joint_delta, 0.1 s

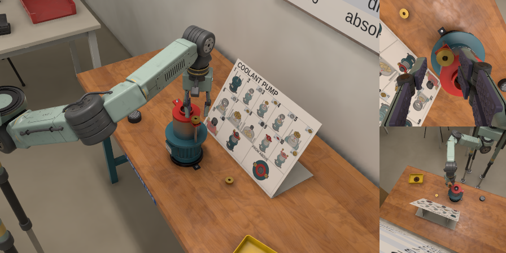R joints 55 117 -87 80 -64 97 147, 766 -105 1014, 0 0 -100, -87 49 0, 44. Torso joints 614. Base. Camera 393 -960 1809, 28 68 -68, 93 -38 0

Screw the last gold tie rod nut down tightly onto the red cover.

R490482520465474530266502 B500500500
